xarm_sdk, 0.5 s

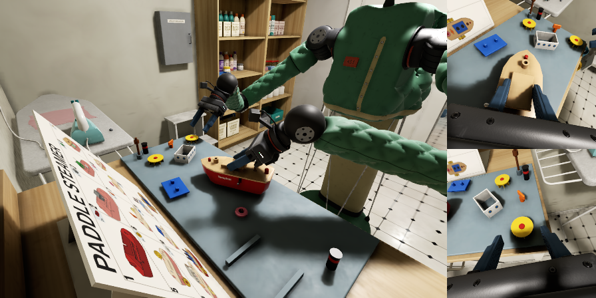R 828 -251 962, 74 11 -66, 15 -99 0, 68. L 898 53 977, 39 -65 -65, -86 -50 -1, 40. Camera 1235 442 1300, -53 -70 -48, -80 60 1
right.set_servo_cartesian([827.6, -251.1, 961.7, -180.0, -48.4, 8.4])
right.set_gripper_position(524)
left.set_servo_cartesian([897.9, 53.1, 977.1, -178.9, -49.2, -60.6])
left.set_gripper_position(308)

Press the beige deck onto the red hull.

right.set_servo_cartesian([827.4, -251.0, 961.7, -180.0, -48.4, 8.4])
left.set_servo_cartesian([903.7, 52.8, 978.1, -179.1, -49.5, -40.8])
left.set_gripper_position(233)
